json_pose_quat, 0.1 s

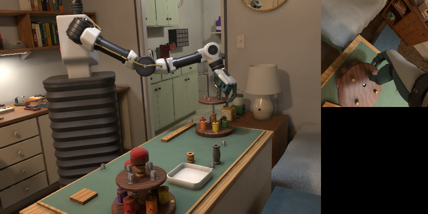R 635 -333 177, -20 16 -97, 71 -66 -25, 29, tips 16 25 125, 24 69 125, 6 69 125, -11 43 56, -22 42 50. Base. Camera 146 -1586 479, 15 96 -24, 98 -17 -7
{"arm": {"position": [0.635, -0.333, 0.177], "rotation": [0.112, -0.909, -0.397, 0.060], "gripper": 0.029, "thumb": [0.016, 0.025, 0.125], "index": [0.024, 0.069, 0.125], "middle": [0.006, 0.069, 0.125], "ring": [-0.011, 0.043, 0.056], "little": [-0.022, 0.042, 0.050]}, "base": [0.000, 0.000, 0.000]}

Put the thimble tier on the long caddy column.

{"arm": {"position": [0.635, -0.334, 0.172], "rotation": [0.112, -0.909, -0.397, 0.061], "gripper": 0.014, "thumb": [0.016, 0.037, 0.122], "index": [0.023, 0.064, 0.124], "middle": [0.006, 0.062, 0.123]}}
